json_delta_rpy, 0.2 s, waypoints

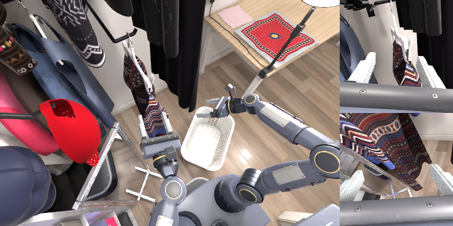R 454 -231 1096, 60 54 -58, 40 -84 -37, 110. L 435 44 1355, 96 -27 1, -26 -92 -29, 67. Camera 204 122 1881, 37 -23 -90, -54 -84 -1

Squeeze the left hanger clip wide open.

{"right": {"position": {"x": -0.1, "y": 0.6, "z": -0.1}, "rotation": {"roll": 0.0, "pitch": 0.0, "yaw": 0.1}}, "left": {"position": {"x": 34.5, "y": -14.7, "z": 10.6}, "rotation": {"roll": -4.9, "pitch": 7.6, "yaw": 0.7}}}
